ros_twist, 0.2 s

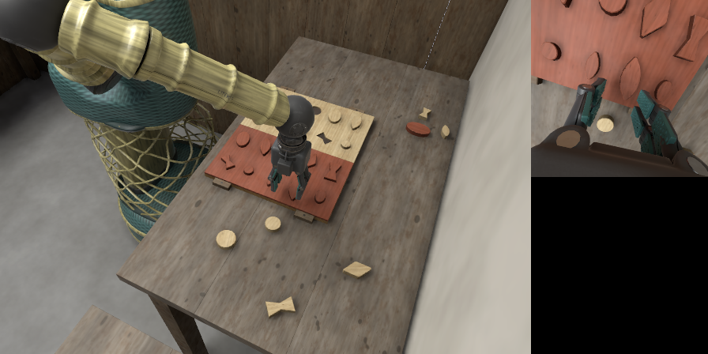R 678 -251 67, 0 1 -100, 100 10 0, 54. Base. Camera 906 -813 852, -29 55 -78, 88 47 0

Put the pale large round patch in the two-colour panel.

twist: {linear: {x: 0.002, y: -0.213, z: -0.031}, angular: {x: 0.01, y: 0.00, z: -0.12}}
gripper: {position: 0.054}
cmd_vel: {linear: {x: 0.000, y: 0.000}, angular: {z: 0.00}}
